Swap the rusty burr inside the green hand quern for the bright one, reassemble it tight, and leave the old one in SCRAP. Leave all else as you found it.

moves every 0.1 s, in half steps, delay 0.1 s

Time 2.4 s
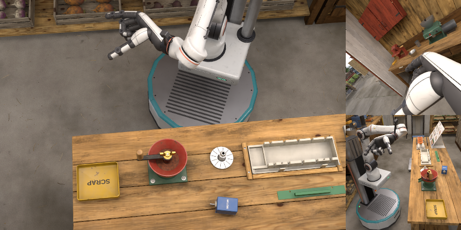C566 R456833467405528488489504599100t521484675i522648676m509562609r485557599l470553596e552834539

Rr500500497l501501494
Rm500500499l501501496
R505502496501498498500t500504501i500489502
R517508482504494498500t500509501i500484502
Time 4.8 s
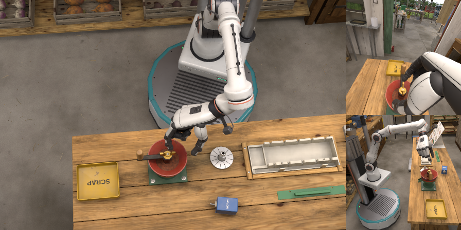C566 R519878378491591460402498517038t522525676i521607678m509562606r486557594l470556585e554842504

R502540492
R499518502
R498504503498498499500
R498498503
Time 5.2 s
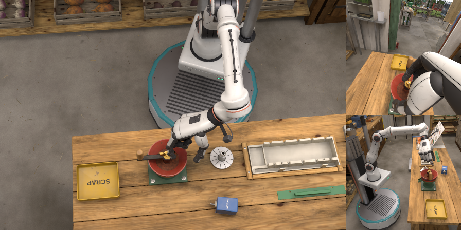C566 R519883377494591460401499514038t522525676i521607678m509562606r486557594l470556585e554842504

hold
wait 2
R498496503
R497494505
hold
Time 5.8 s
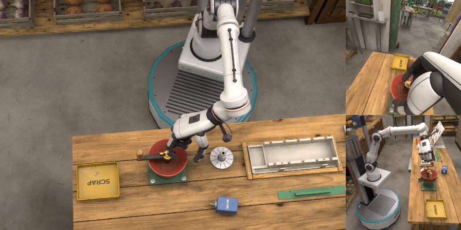C566 R519883377494591460401500513038t522525676i521607678m509562606r486557594l470556585e554842505

hold
hold
R499514506
R498532508
R496540507
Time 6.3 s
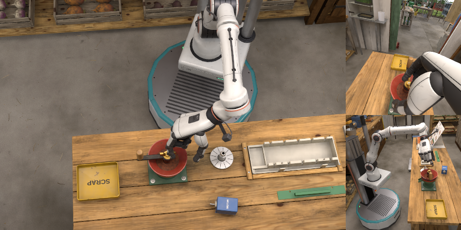C566 R519885377494592460401500513038t522525676i521607678m509562606r486557594l470556585e554842506

R497540505
R500534504
R501526505
R507512516
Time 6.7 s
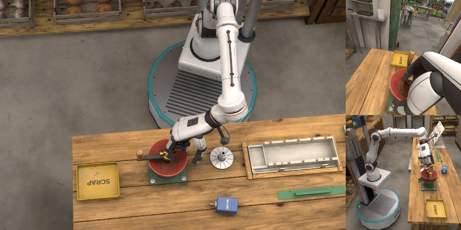C566 R519893378494591460401500513038t522525676i521607678m509562606r486557594l470556585e554841507

R513502526
R510496534
R506498534
R502498524i499498500
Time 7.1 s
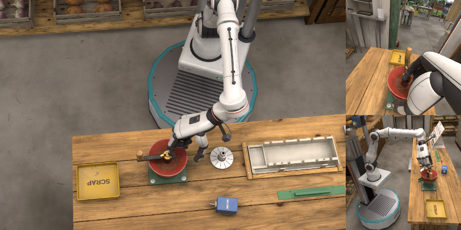C566 R520895382494591459401499513039t522525676i522609678m509562606r486557594l470556585e554839511

Ri498499500
R498502503
hold
R497502505
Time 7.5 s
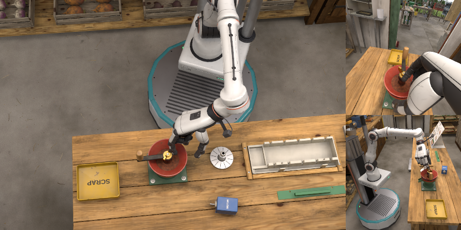C566 R521894384494591460401499513037t522526676i522606678m509562606r486557594l470556585e554838514

R489502519
R478502533i499501500
R461500530i499502500
R449500516
